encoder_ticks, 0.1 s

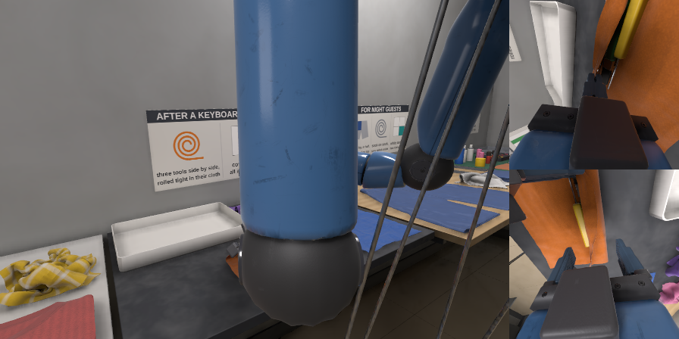R joints -25 7 93 -2 -97 -65, 462 -48 75, 7 0 -100, 100 0 7, 78. L joints -35 -15 96 -39 -44 -36, 457 74 41, 77 0 -64, -64 0 -77, 2. Torso joints 767. Base. Camera -127 381 388, 84 -50 -20, -51 -86 -4
1768,2132,3109,2030,944,1303,78,1655,1877,3142,1605,1553,1640,2,767,0,0,2048

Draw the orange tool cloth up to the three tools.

1775,2160,3080,2047,911,1299,78,1655,1876,3142,1604,1553,1641,3,767,0,0,2048
